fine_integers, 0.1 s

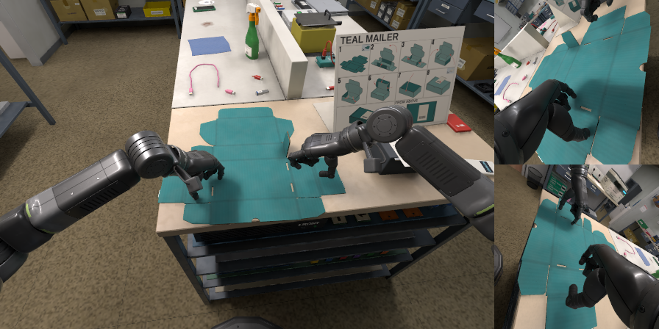R 473 -162 54, 3 7 -100, 33 94 8, 29, tips 16 17 107, 16 77 108, 6 43 74, -10 40 66, -22 39 60. L 458 104 16, 0 0 -100, -75 66 0, 49, tips 14 -3 124, 15 -90 125, 6 -44 75, -10 -41 66, -21 -39 60. Base. Head 0 48. Camera 77 0 542, 66 0 -75, 0 -100 0
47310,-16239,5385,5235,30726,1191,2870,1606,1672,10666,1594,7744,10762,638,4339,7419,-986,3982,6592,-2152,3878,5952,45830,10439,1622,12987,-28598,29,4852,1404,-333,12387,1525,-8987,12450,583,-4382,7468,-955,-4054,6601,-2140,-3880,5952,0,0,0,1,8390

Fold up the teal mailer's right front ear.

42944,-17868,2927,4106,31023,1197,2875,1584,1624,10662,1626,7723,10801,639,4340,7429,-990,3975,6584,-2110,3929,5915,45755,10482,935,12932,-28633,52,3323,1317,-1009,12404,1611,-8841,12498,584,-4383,7477,-957,-4061,6593,-2101,-3901,5973,-4,-2,4,-2,8389
